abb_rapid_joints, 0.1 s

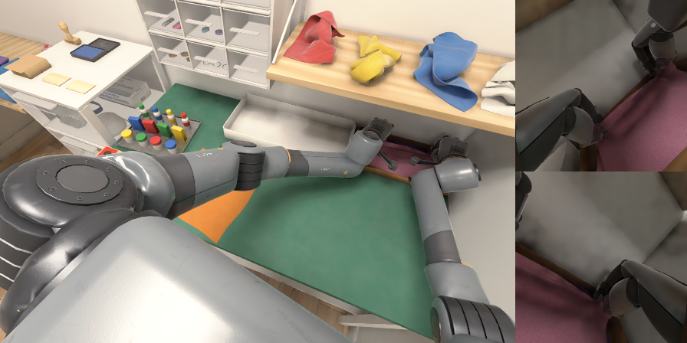R joints 34 12 -15 53 -21 -24 47, 794 -220 44, 48 -3 -88, 88 -6 48, 0, tips 16 50 120, 24 54 124, 6 56 125, -13 49 121. L joints 52 9 -65 45 -20 -35 91, 761 -46 42, 46 -7 -88, -88 11 -47, 0, tips 15 -40 124, 24 -51 125, 6 -52 125, -13 -47 121. Torso joints 589. Base. Camera 111 37 611, 48 29 -83, 52 -85 0
T_ROB_R: MoveAbsJ [34.0,11.7,-15.3,53.3,-21.4,-24.5,47.4], vmax, fine, tool0;
T_ROB_R: g_MoveTo 0.0;
T_ROB_R: Set_thumb [15.8,49.6,119.9];
T_ROB_R: Set_index [24.1,53.7,124.1];
T_ROB_R: Set_middle [5.6,56.3,125.2];
T_ROB_R: Set_ring [-12.8,49.2,121.4];
T_ROB_L: MoveAbsJ [52.4,9.0,-65.3,44.9,-19.6,-34.5,90.7], vmax, fine, tool0;
T_ROB_L: g_MoveTo 0.0;
T_ROB_L: Set_thumb [15.2,-40.0,123.9];
T_ROB_L: Set_index [23.8,-50.9,125.1];
T_ROB_L: Set_middle [5.6,-51.5,124.9];
T_ROB_L: Set_ring [-12.6,-47.1,121.1];
Set_torso [588.7];
Set_base [0.0,0.0,0.0];

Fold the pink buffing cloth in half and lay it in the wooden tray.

T_ROB_R: MoveAbsJ [35.7,12.6,-17.4,49.8,-23.2,-22.8,51.9], vmax, fine, tool0;
T_ROB_R: Set_thumb [21.6,72.9,105.7];
T_ROB_R: Set_index [22.1,34.9,114.9];
T_ROB_R: Set_middle [5.6,44.4,119.2];
T_ROB_L: MoveAbsJ [53.2,7.7,-65.6,41.2,-20.6,-32.4,92.4], vmax, fine, tool0;
T_ROB_L: Set_thumb [22.1,-78.1,103.2];
T_ROB_L: Set_index [21.9,-27.3,113.4];
T_ROB_L: Set_middle [5.6,-40.3,118.4];
T_ROB_L: Set_ring [-13.0,-47.0,121.2];
